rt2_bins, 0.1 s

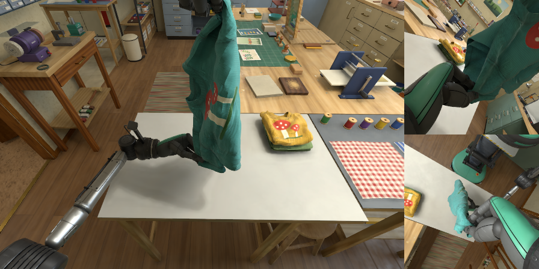R 427 -18 1387, 70 -12 -70, -69 12 -71, 0, tips 15 40 125, 21 53 126, 4 49 127, -13 47 122, -28 48 109. L 408 0 1018, -61 -79 -8, -79 61 -1, 0, tips 16 -40 125, 22 -52 126, 4 -48 125, -13 -47 122, -28 -49 109. Base. Head 0 46. Camera 87 0 1453, 69 0 -73, 0 -100 0

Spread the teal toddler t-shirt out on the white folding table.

0 129 125 127 128 128 128 255 128 128 128 128 128 128 128 128 128 128 128 128 128 128 128 129 137 131 133 126 131 255 128 128 128 128 128 128 128 128 128 128 128 128 128 128 128 128 128 128 128 128
